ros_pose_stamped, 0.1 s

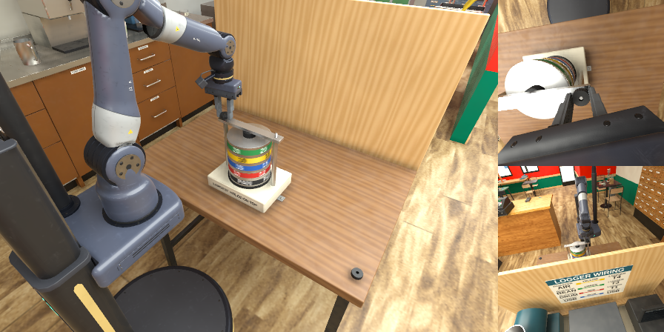R 443 -39 266, -1 0 -100, -15 99 0, 31. Base. Camera -225 -607 758, 63 45 -63, 57 -82 -1
pose: {position: {x: 0.4427, y: -0.0385, z: 0.2661}, orientation: {x: 0.073, y: -0.997, z: 0.001, w: 0.006}}
gripper: {position: 0.0307}
base: {forward: 0.0000, left: 0.0000, turn_left: 0.000}

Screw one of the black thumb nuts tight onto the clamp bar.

pose: {position: {x: 0.4427, y: -0.0379, z: 0.2658}, orientation: {x: -0.144, y: -0.990, z: 0.003, w: 0.004}}
gripper: {position: 0.0003}
